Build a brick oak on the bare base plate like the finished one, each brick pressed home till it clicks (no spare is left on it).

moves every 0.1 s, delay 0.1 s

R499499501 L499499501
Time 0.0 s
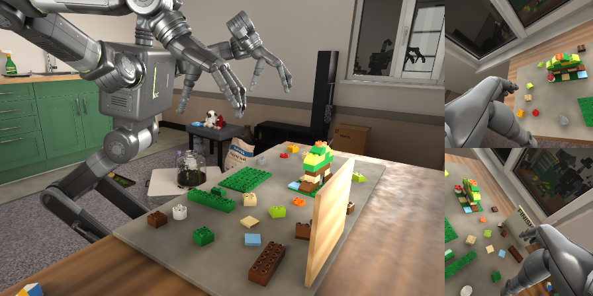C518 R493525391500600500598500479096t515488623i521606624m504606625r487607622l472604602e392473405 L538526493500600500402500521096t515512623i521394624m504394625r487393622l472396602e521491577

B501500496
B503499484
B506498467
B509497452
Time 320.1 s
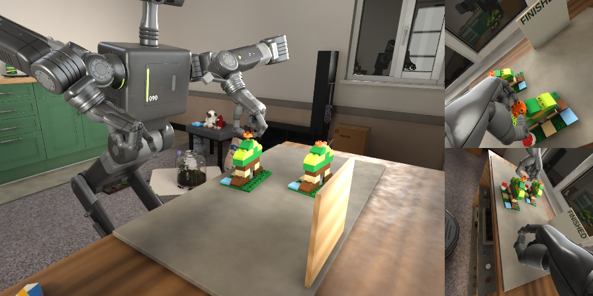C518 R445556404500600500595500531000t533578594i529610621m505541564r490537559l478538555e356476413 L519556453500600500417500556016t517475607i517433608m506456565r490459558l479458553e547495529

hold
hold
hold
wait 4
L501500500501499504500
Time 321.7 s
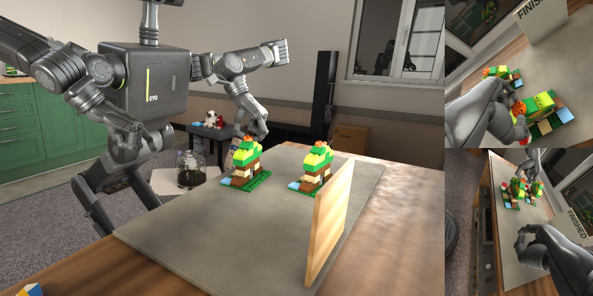C518 R445556404500600500595500531000t533578594i529610621m505541564r490537559l478538555e356476413 L519559453493600501417494556016t517475607i517433608m506456565r490459558l479458553e548498530

L500506502e500500499
hold
hold
L501503502
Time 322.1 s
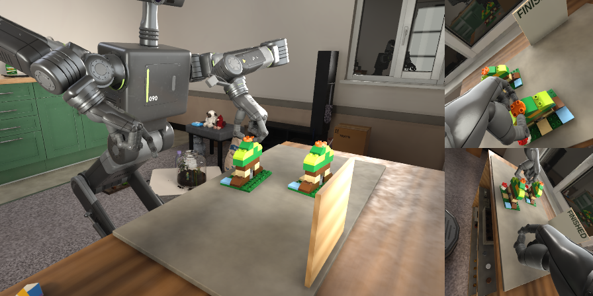C518 R445555404500600500595500531000t533578594i529610621m505541564r490537559l478538555e355476413 L519560453493600501417494556015t517475606i517433607m506456565r490459558l479458553e548497530

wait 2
L500501501t499499500i500503499
L500499501t499500500i500501500
L500498501t500501500i500499500
L500497501t500502500i500498500
L500496501t500503500i500497500
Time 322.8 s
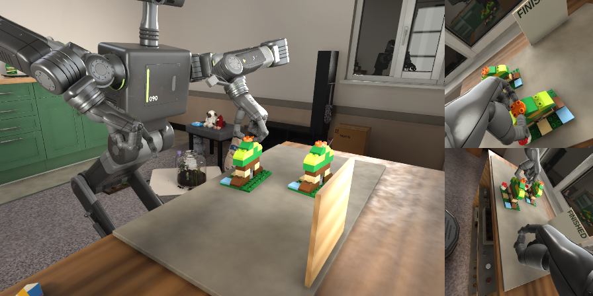C518 R445556403500600500595500531000t533578594i529610621m505541564r490537559l478538555e356476413 L519560453493600502417494555016t517475606i517432607m506456565r490459558l479458553e548497530

L500494501t500503500i500497500
L500491502i500497500m500500503r500500502l500501502
L501489503500500499500t500497500i500503500m500501510r500501508l500503507
L501491503500500498500t501491500i501509501m500501509
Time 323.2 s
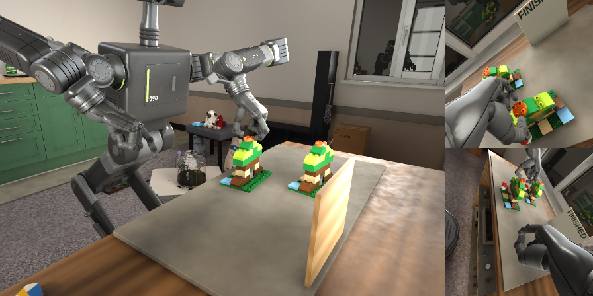C518 R445556403500600500595500531000t533578594i529610621m505541564r490537559l478538555e355476413 L519557453493600501417494555021t517478606i517429607m506456566r490459559l478459554e548496530

L500495502499500497500t500494500i500501500
L499498502499500497500t500493498i501506498m500500499r499500500l501499500
L499500502499500497500t499500500i500504500m500499500r500500501l501500500
L499500501499500497500t500500501i500504500
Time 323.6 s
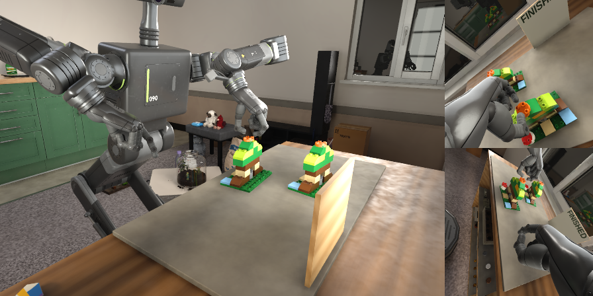C518 R445556403500600500595500531000t533578594i529610621m505541564r490537559l478538555e355476413 L519556453497600501417497555009t517470606i518435607m506457573r490460565l479461559e547495530

L500501501t500500501i500503501r500500501l500500501
L500501501t500497500m500500501
L500502502t500498499i500502500
L500504502t501492496i501508496m500500498r500500498l500500498
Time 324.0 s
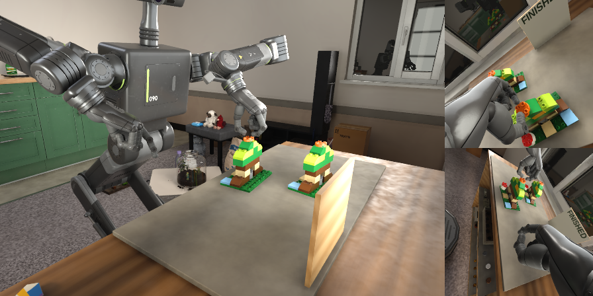C518 R445556403500600500595500531000t533578594i529610621m505541564r490537559l478538555e356476413 L519556453499600500417500556006t517469606i518439608m506456574r490460566l479461560e547495529

L500506502t500499500i500500501m499500500r501500500l501500500
L500507501t500498499i500502499m499500500r500500499l500500499
L499508502t500502502i499495503m500500502r500500501l500500501
L500509502i499495503
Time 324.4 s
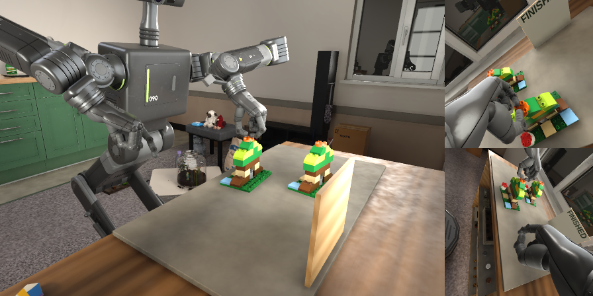C518 R445555404500600500595500531000t533578594i529610621m505541564r490537559l478538555e356476413 L520558453500600499417500555001t517465604i519443606m506456574r490460565l479461559e547496529

L500511502i499495503
L500510501501500500500t500503503i499495503
L500510501t500503504i499494504
Lt500504505i499494505
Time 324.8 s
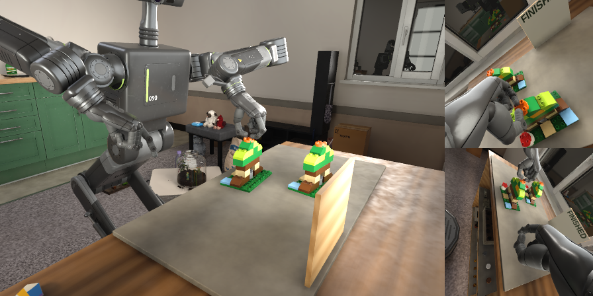C518 R445555404500600500595500531000t533578594i529610621m505541564r490537559l478538555e356476413 L519559454500600499417501555000t517464604i519441605m506456575r490460566l478461560e547497529

Lt500505505
Lt500506506i498493506
L501508501
L500503500t500507506e499499498
L500500500t500508506i498492506e498496498
L500497500t500508505
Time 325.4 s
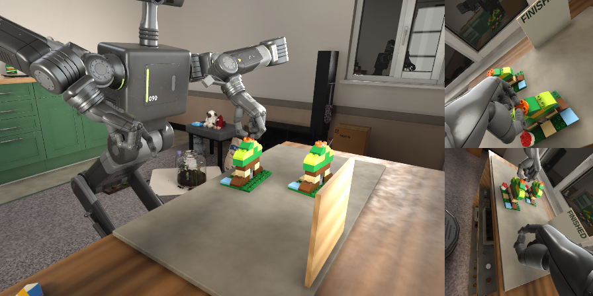C518 R445555404500600500595500531000t533578594i529610621m505541564r490537559l478538555e356476413 L519558454500600500417500555002t517465606i518440608m506456575r490460566l478461560e547495529

L500494500t500512503i498488502
L500492501t500517501i498485499
L501488500t498510496i499489496
L504488499t499505497i500496497
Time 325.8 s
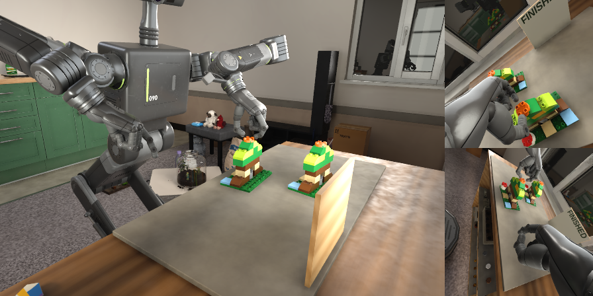C518 R445556403500600500595500531000t533578594i529610621m505541564r490537559l478538555e356476413 L519555453500600500417500556025t517480610i516425611m506456575r490460566l478461560e547494530

L513490493
L525493485t500500499
L537497476e500502498
L546501470e499504494
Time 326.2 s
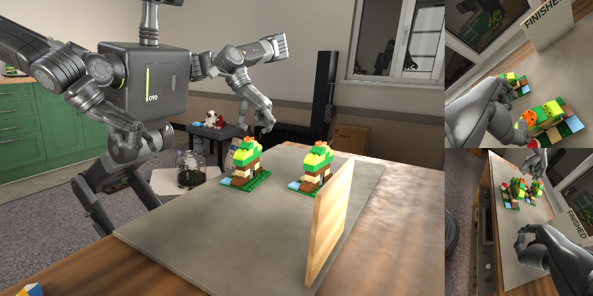C518 R445555404500600500595500531000t533578594i529610621m505541564r490537559l478538555e356476413 L526552449500600500417500556027t516482607i516424608m506456575r490460566l478461560e547494530

L550502467
L552500467
L551500468
L549502470e494511481
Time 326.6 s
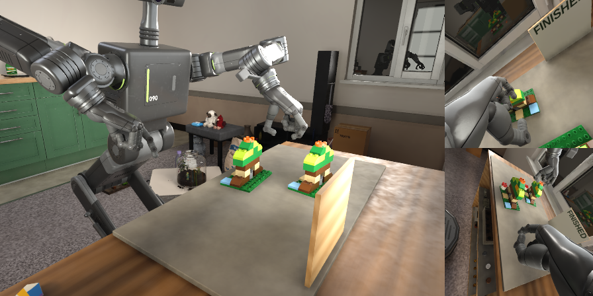C518 R445555403500600500595500531000t533578594i529610621m505541564r490537559l478538555e355476413 L546553435499600501417499555027t516482606i516424608m506456575r490460566l478461560e546498525

L541506475e493509481
L528510483
L516512491
L507510497
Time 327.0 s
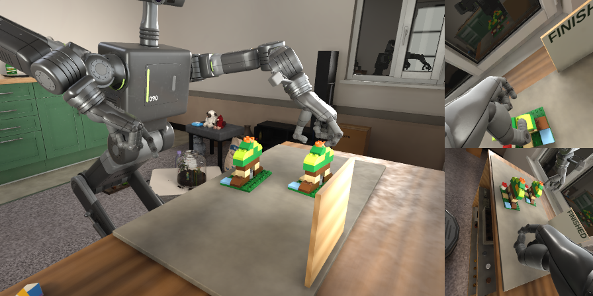C518 R445556403500600500595500531000t533578594i529610621m505541564r490537559l478538555e355476413 L561556426499600501417499556027t516482606i516424608m506456575r490460566l478461560e544501519

L502506500
hold
L499501501
hold
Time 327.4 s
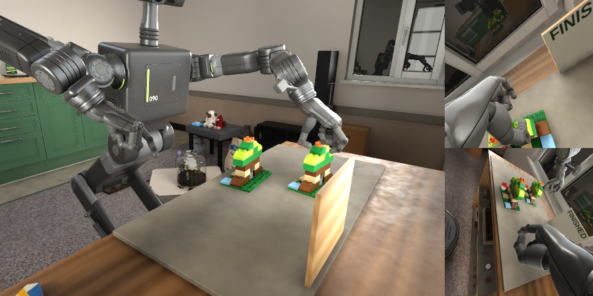C518 R445555404500600500595500531000t533578594i529610621m505541564r490537559l478538555e355476413 L562558425500600500417500556027t516482606i516424608m506456575r490460566l478461560e544503519

hold
hold
L499493503
L497485505
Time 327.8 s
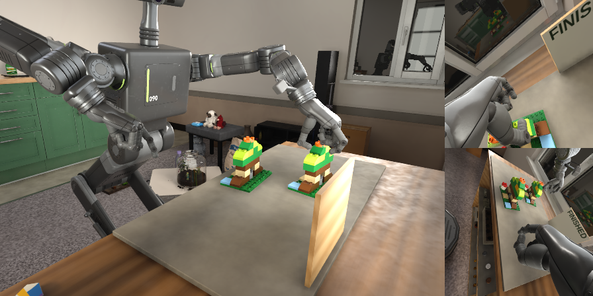C518 R445556403500600500595500531000t533578594i529610621m505541564r490537559l478538555e355476413 L562558425500600500417500556027t516482606i516424608m506456575r490460566l478461560e544503519

L495476509
L494469513
L494464520500501500500
L494461527500504500500e506478526
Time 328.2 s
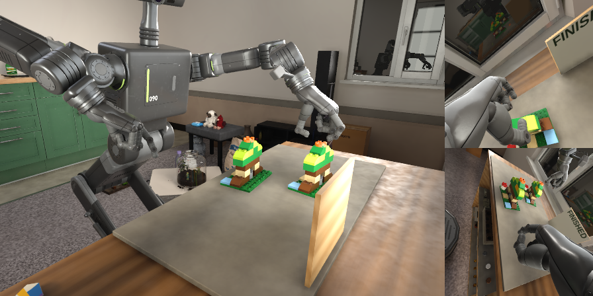C518 R445556403500600500595500531000t533578594i529610621m505541564r490537559l478538555e355476413 L560547430500600500417500556027t516482606i516424608m506456575r490460566l478461560e545497524

L496465538500509500500e510481540
L498472547500513500500e512487552
L500482554500514501500e512496557
L501488556500514501500e509501560
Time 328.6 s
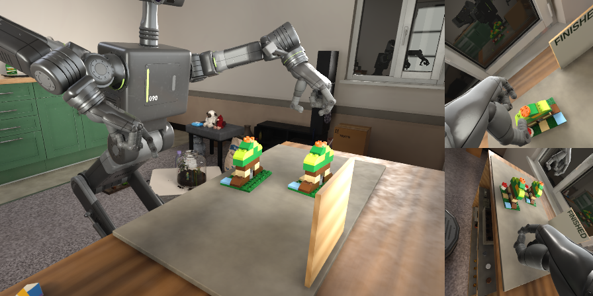C518 R445556404500600500595500531000t533578594i529610621m505541564r490537559l478538555e355476413 L559535447500600499426501568027t516482606i516424608m506456575r490460566l478461560e550491543

L502495558501513500500
L502498558500513500500
L501500557500513501500
L501503558500513501500
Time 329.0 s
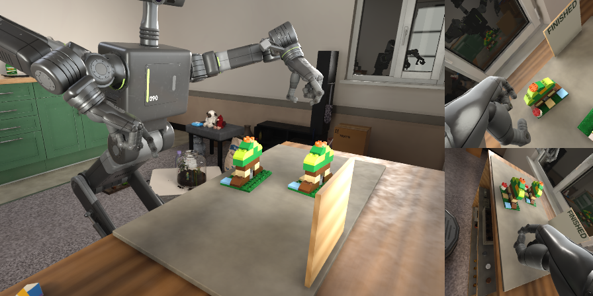C518 R445556403500600500595500531000t533578594i529610621m505541564r490537559l478538555e355476413 L560535470500600499440501580027t516482606i516424608m506456575r490460566l478461560e551495569

L500505557501513500500
L500507556501513500500e483513558
L499508554501513501500
L499508549500512501500
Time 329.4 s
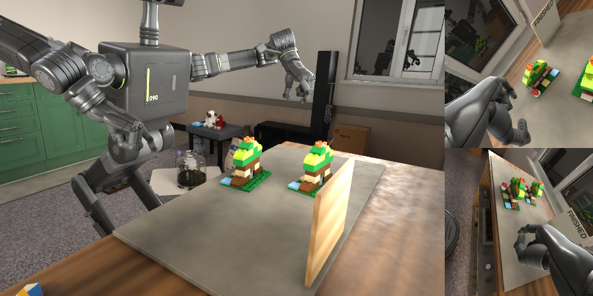C518 R446555404500600500595500531000t533578594i529610621m505541564r490537559l478538555e355476413 L560537492500600500456500590027t516482606i516424608m506456575r490460566l478461560e545501592

L498508541500511500500
L499506533500509500500
L499504524501507500500
L499503517501504501500
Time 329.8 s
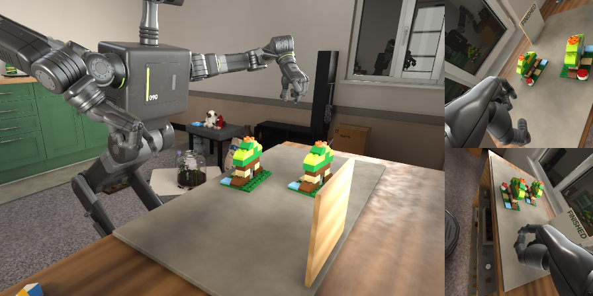C518 R445555404500600500595500531000t533578594i529610621m505541564r490537559l478538555e355476413 L560540506500600500468501595027t516482606i516424608m506456575r490460566l478461560e538506605

L500501509500502500500
L500500503500501500500
hold
hold
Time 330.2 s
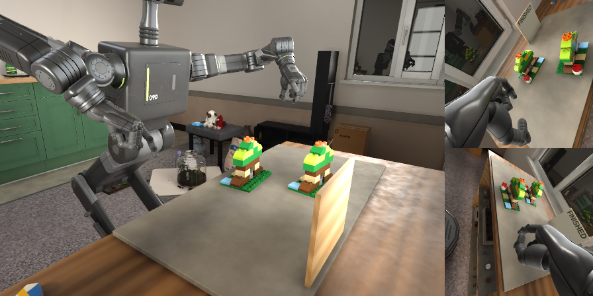C518 R445555404500600500595500531000t533578594i529610621m505541564r490537559l478538555e355476413 L559540509500600500470500595027t516482606i516424608m506456575r490460566l478461560e536507607

hold
hold
hold
L500500499
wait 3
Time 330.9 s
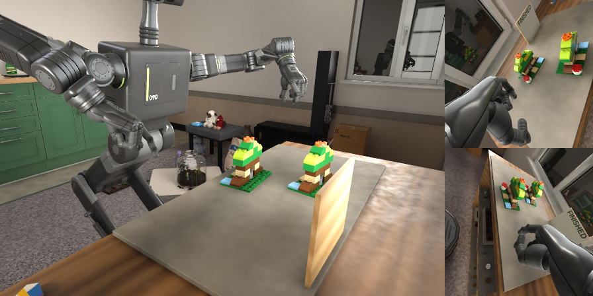C518 R445555404500600500595500531000t533578594i529610621m505541564r490537559l478538555e356476413 L559541508500600500470500595027t516482606i516424608m506456575r490460566l478461560e537507607

hold
hold
hold
hold
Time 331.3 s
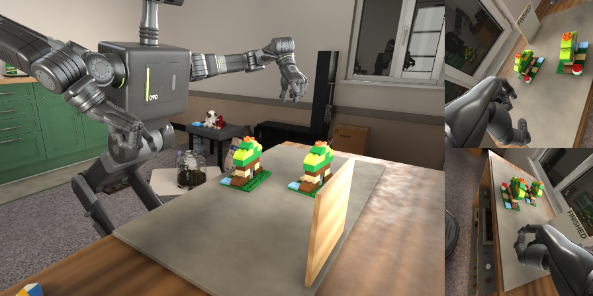C518 R445555404500600500595500531000t533578594i529610621m505541564r490537559l478538555e356476413 L559541508500600500470500595027t516482606i516424608m506456575r490460566l478461560e537507607

hold
hold
hold
hold
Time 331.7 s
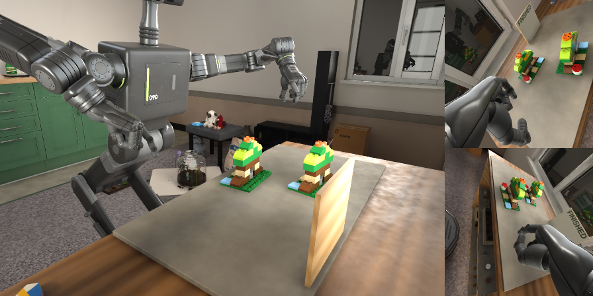C518 R445555404500600500595500531000t533578594i529610621m505541564r490537559l478538555e356476413 L559541508500600500470500595027t516482606i516424608m506456575r490460566l478461560e537507607

done
